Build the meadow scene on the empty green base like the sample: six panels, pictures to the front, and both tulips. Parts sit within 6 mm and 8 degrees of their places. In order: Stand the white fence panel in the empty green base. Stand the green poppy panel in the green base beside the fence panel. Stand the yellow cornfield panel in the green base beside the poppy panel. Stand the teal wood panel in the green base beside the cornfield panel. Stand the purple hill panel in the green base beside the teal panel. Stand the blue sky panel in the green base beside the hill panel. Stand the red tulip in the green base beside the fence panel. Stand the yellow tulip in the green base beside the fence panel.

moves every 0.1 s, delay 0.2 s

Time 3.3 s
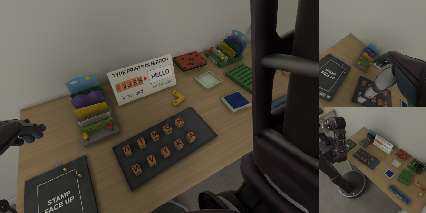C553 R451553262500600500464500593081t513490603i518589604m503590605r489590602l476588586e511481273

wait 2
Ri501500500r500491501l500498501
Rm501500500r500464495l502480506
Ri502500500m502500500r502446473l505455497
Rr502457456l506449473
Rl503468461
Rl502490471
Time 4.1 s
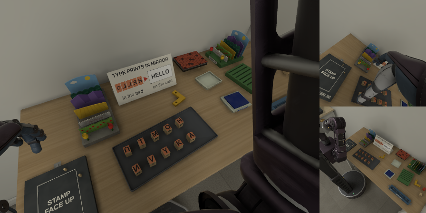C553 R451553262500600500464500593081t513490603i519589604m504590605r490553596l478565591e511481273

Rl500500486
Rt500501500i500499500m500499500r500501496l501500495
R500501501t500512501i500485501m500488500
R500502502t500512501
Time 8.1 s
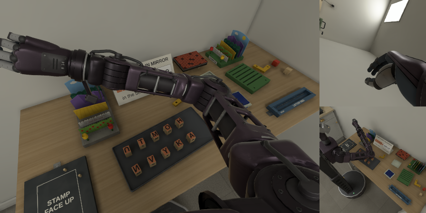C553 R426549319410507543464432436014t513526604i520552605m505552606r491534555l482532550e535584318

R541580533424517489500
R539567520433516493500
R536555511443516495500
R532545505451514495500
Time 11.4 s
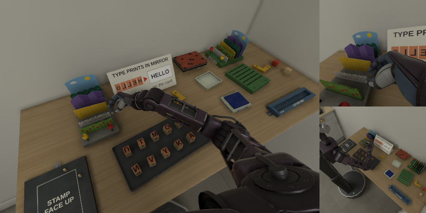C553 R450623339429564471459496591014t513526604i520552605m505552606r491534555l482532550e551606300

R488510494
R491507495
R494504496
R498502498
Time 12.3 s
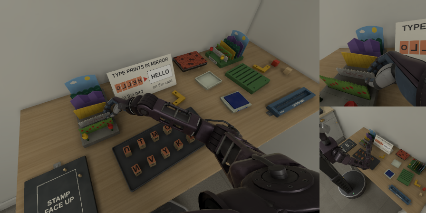C553 R445627337429564470459496591014t513526604i520552605m505552606r491534555l482532550e546608298

Rt500504500i500494500m500494500
Rt500504500i500494500
Rt500502500i500496499m500498499
Rt500506498m500497498l500500499
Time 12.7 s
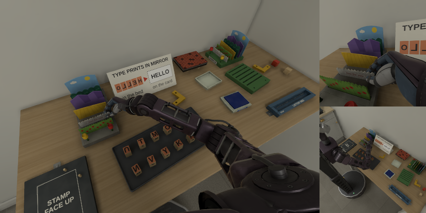C553 R445627337429564470459496591002t513531605i520546606m505545606r491534555l482532550e546608298

Rt501511496i498496498m500495497r500500498l501500498
Rt502515494i498495497m499494496
Rt501513494r500500497l501500498
Rt501514495i498493497m499492496l501500498
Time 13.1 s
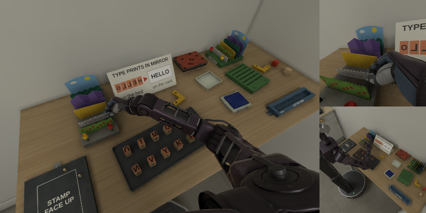C553 R445627337429564470459496591000t513532605i520544606m506544606r491534555l482533550e546608299

Rr500500498
Rt502513496r500500498l500500498
hold
R499498499t502513495r500500498l500500498
R499495499
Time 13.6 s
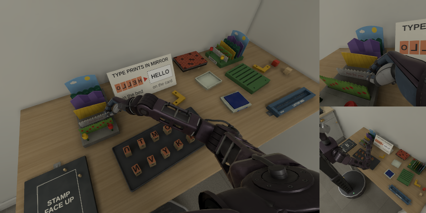C553 R445627337429564470459496591000t513533604i520544605m505544605r492534551l483533546e546608298

R499489499r500501498l500501498
R500485499
R503480499
R508476500
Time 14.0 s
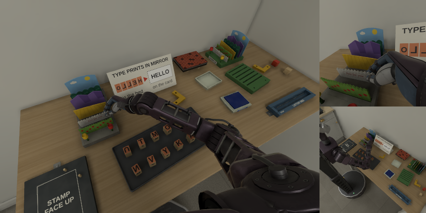C553 R445625337429564471459496591000t513533604i520544605m505544605r492534549l482533544e546608299

R519473502500499501500m499493497r500501499l500501499
R533474504499498501500e534481508
R544479505499497502500e545477505
R550484505498497502500
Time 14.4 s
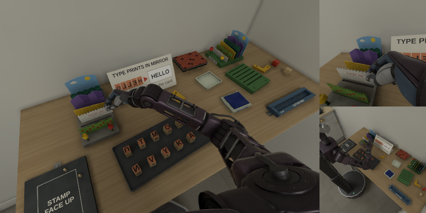C553 R451616337429564470458496591000t513533604i520544605m505544606r492535548l482534543e550605301

R552491505498497502500t501514495r500501499l500501500
R552497505499496502500
R547504505499497502500
R539509505499498502500
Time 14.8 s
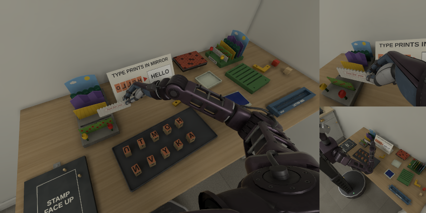C553 R470610340429561466455497589000t513533604i520544605m505543606r492536547l482535543e568596301

R528514503
R516515502
R507512500
hold
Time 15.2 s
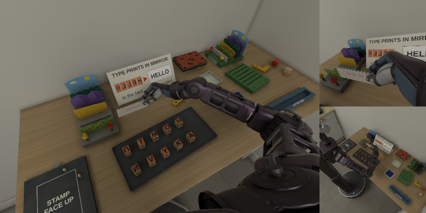C553 R485614342428560464453497588000t513533604i520544605m505544606r492536547l481535543e579591296

R499502499
hold
R499500499
hold
B500496500
B501490500
